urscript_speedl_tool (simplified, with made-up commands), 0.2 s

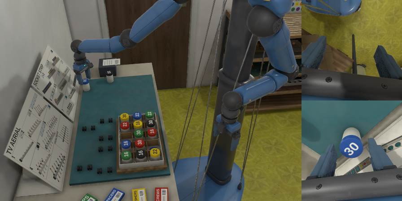R -430 954 1424, 0 100 0, -48 0 -87, 62. L 298 925 875, 0 100 0, 54 0 -84, 94. Base. Camera 1042, -2 62 78, 100 3 0

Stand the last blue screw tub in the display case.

right: speedl(in_tool([0.001, 0.000, 0.042, 0.00, 0.00, 0.00]), a=5)
right: rq_move(88)
left: speedl(in_tool([0.000, 0.000, 0.000, 0.00, 0.00, 0.00]), a=5)
left: rq_move(0)
set_base([0.000, 0.000, 0.00])
